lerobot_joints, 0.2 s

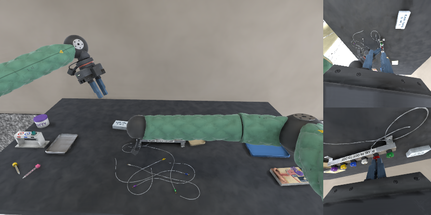R joints 81 11 -96 104 36 -86 94, 760 200 64, 69 4 -73, -5 100 1, 4. L joints 82 63 -69 97 -69 95 -66, 761 397 260, -9 -41 -91, 97 -23 0, 22. Torso joints 656. Camera 153 22 589, 84 16 -51, 18 -98 0
{"right_j1.pos": 81.4, "right_j2.pos": 11.2, "right_j3.pos": -95.7, "right_j4.pos": 103.8, "right_j5.pos": 35.9, "right_j6.pos": -86.3, "right_j7.pos": 94.2, "right_grip.pos": 4, "left_j1.pos": 82.2, "left_j2.pos": 63.3, "left_j3.pos": -68.6, "left_j4.pos": 97.4, "left_j5.pos": -69.0, "left_j6.pos": 95.0, "left_j7.pos": -66.2, "left_grip.pos": 20, "t1.pos": 656.2}

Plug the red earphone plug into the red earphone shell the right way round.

{"right_j1.pos": 81.1, "right_j2.pos": 11.2, "right_j3.pos": -95.8, "right_j4.pos": 103.6, "right_j5.pos": 35.8, "right_j6.pos": -86.1, "right_j7.pos": 94.2, "right_grip.pos": 0, "left_j1.pos": 82.3, "left_j2.pos": 63.3, "left_j3.pos": -68.6, "left_j4.pos": 97.3, "left_j5.pos": -69.0, "left_j6.pos": 95.0, "left_j7.pos": -66.3, "left_grip.pos": 20, "t1.pos": 656.0}
